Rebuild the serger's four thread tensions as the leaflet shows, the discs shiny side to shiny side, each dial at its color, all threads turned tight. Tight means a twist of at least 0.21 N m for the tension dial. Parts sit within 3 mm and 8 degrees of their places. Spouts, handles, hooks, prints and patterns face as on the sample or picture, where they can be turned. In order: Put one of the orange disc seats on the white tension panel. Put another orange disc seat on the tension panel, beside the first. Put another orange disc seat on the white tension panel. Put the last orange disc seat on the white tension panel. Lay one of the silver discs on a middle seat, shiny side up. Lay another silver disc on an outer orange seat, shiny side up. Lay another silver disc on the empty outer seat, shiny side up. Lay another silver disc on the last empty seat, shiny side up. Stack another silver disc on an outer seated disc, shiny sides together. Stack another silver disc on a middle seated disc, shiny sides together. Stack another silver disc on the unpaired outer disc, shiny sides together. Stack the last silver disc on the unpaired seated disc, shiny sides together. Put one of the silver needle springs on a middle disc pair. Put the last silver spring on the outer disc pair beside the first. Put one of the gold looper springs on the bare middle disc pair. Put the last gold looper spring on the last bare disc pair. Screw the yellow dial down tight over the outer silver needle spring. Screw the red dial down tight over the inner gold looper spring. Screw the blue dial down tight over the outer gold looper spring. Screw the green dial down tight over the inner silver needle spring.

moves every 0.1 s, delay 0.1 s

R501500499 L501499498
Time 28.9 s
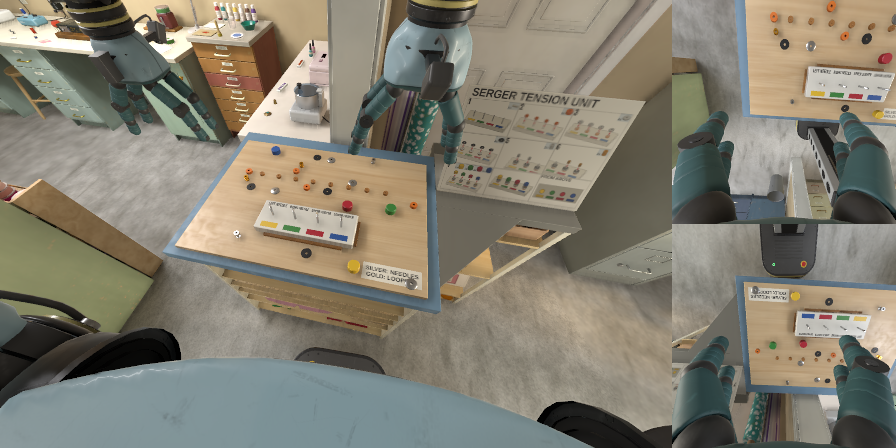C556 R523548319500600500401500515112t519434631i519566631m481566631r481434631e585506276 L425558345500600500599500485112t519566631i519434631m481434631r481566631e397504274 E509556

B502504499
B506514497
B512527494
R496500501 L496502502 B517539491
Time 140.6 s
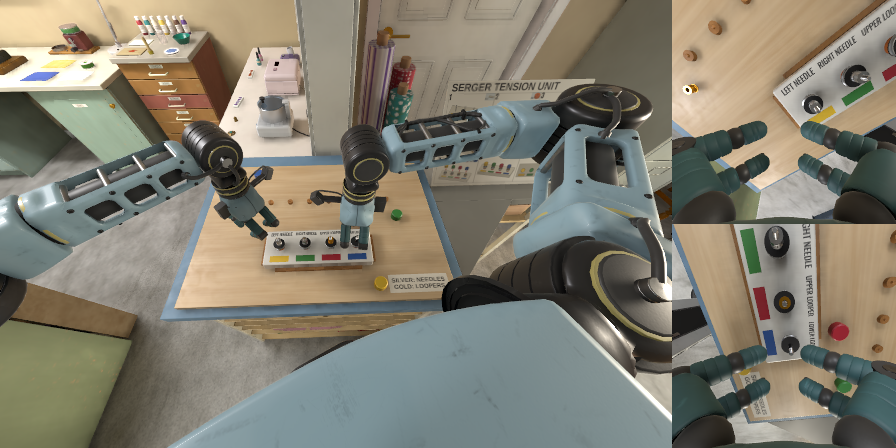C556 R509609319500600500509500600028t519478609i519522609m481522609r481479609e585545321 L452609323500600500581499442028t519522609i519478609m481478609r481522609e402551264 E473556

B503516428
B503517424
B503518421
B503519419
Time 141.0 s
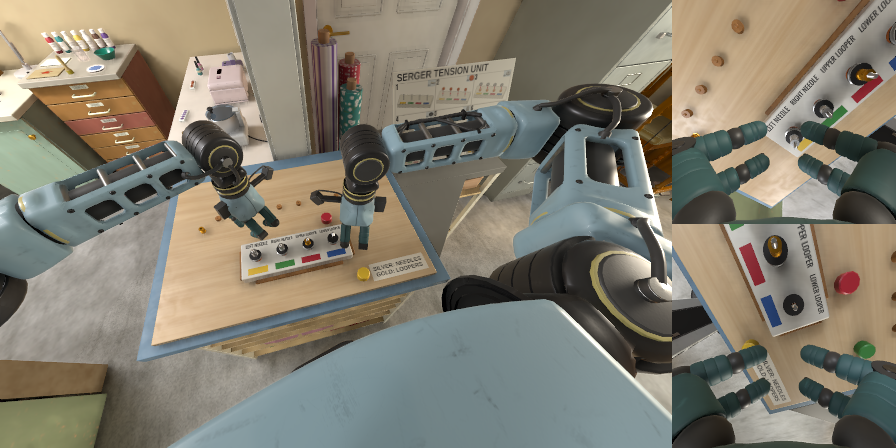C556 R509609319500600500509500600028t519478609i519522609m481522609r481479609e583545324 L452609323500600499581499442028t519522609i519478609m481478609r481522609e402551261 E473556

B503519419
B503518421
B503517424
B503516428
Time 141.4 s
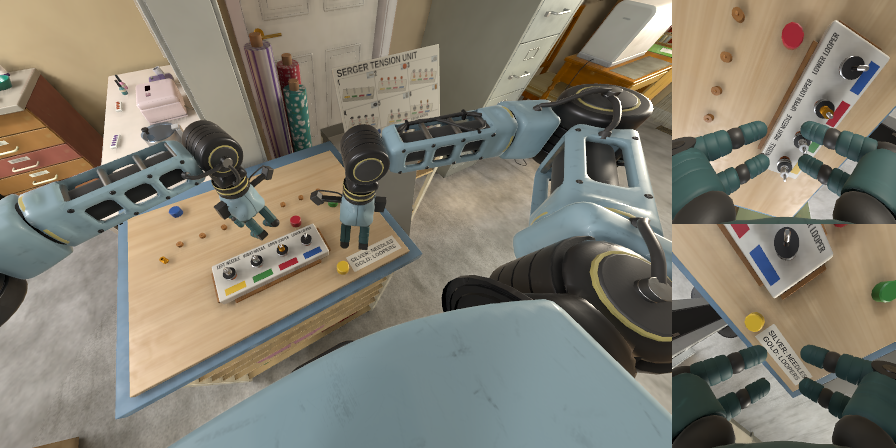C556 R509609320500600500509500600028t519478609i519522609m481522609r481479609e586545321 L452609323500600500581499442028t519522609i519478609m481478609r481522609e402551264 E473556

B503515434
B502513441
B501512449
B501510458
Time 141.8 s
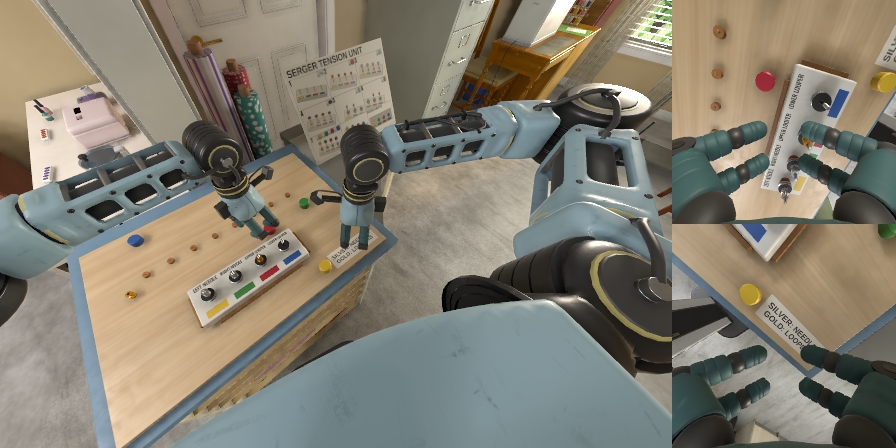C556 R509609319500600500509500600028t519478609i519522609m481522609r481479609e586545321 L452609323500600499581499442028t519522609i519478609m481478609r481522609e402551264 E473556

B501507468
B501504479
B500502490
hold
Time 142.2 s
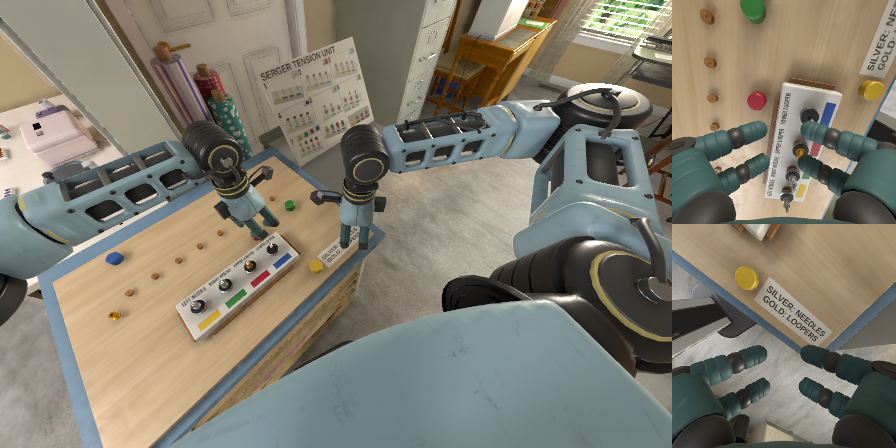C556 R509609319500600500509500600028t519478609i519522609m481522609r481479609e585545321 L452609323500600499581499442028t519522609i519478609m481478609r481522609e402551264 E473556

hold
hold
hold
hold
E512501
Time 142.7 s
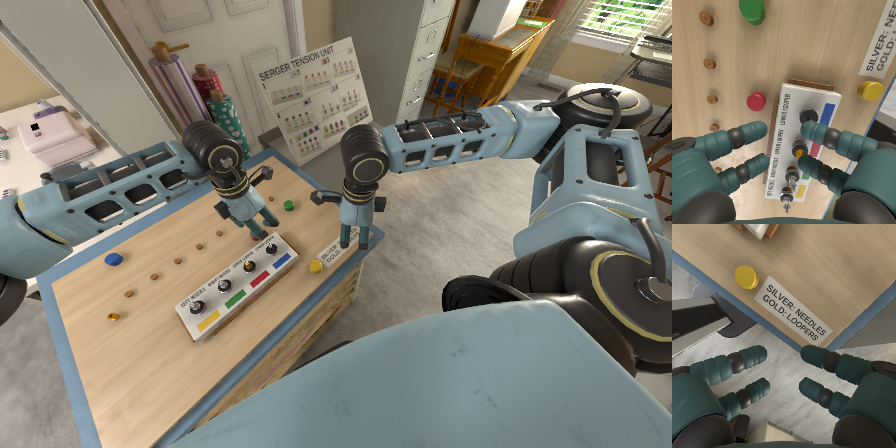C556 R509609319500600500509500600028t519478609i519522609m481522609r481479609e585545321 L452609323500600500581499442028t519522609i519478609m481478609r481522609e402551264 E473556

E538501
E572501
E602501
E619502
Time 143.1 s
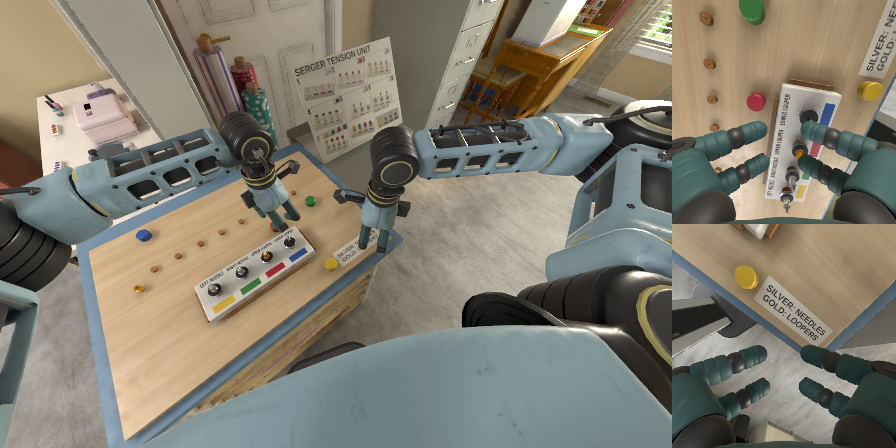C556 R535609312500600500539500592028t519478609i519522609m481522609r481479609e608545291 L481609333500600499560499420028t519522609i519478609m481478609r481522609e416551292 E491556

E618502
E599502
E565501
hold
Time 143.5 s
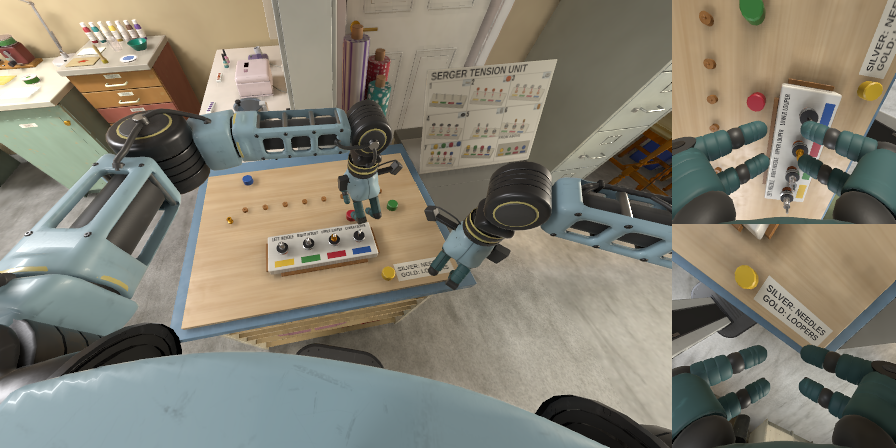C557 R563609292500600500572500570028t519478609i519522609m481522609r481479609e622545245 L521609332500600499524499403028t519522609i519478609m481478609r481522609e446551319 E514557

hold
hold
hold
hold
hold
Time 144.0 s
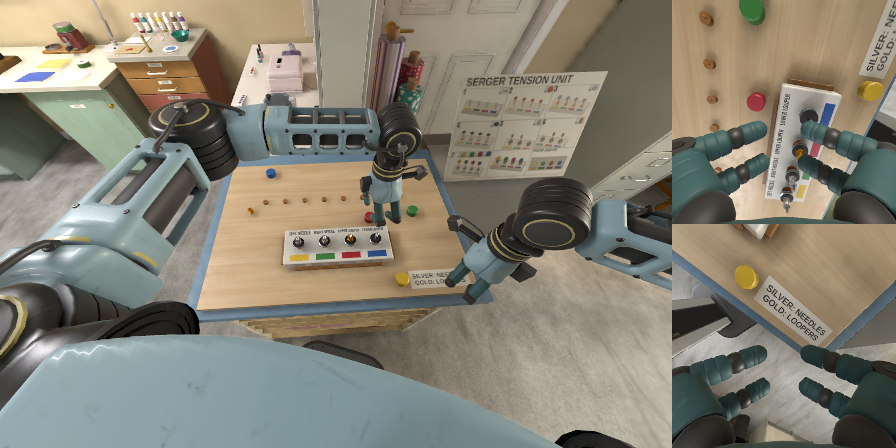C557 R565609291500600500573500568028t519478609i519522609m481522609r481479609e623545241 L524609331500600499522499402028t519522609i519478609m481478609r481522609e448551321 E515557

R501499509500496500500 L489501501t500498500i500502500m500502500r500498500
R503500521500492500500 L478503503t500498499i500503499m500503499r500497499
R505500538500487500500 L461507506t500499500i500501500m500501500r500499500
R506500551500483500500 L449509509i500501500
R508499559500480499500 L442511511
